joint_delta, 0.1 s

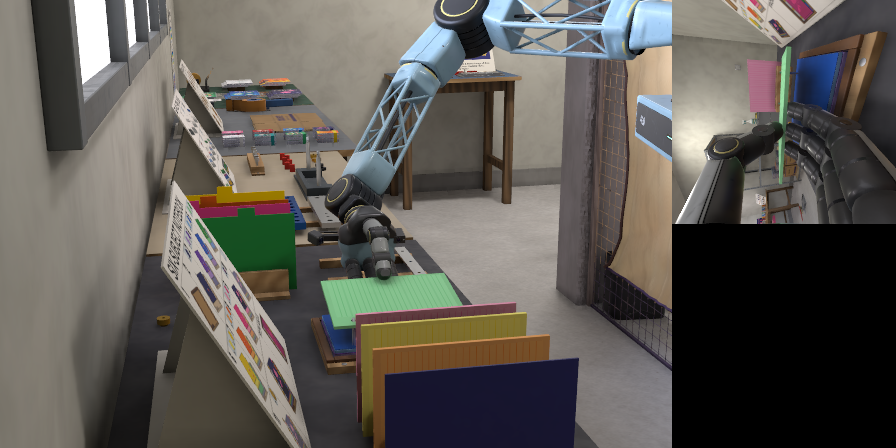R joints 35 83 46 96 27 51 42, 636 258 83, -24 95 -21, 6 -20 -98, 0, tips 0 -12 176, 30 10 178, 0 10 178, -30 10 178. Torso joints 588. Camera 561 1594 526, 11 -96 -26, -99 -10 -2

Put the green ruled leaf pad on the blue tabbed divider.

R499504499498499499498500t500521490i500488495m500490496r500489495
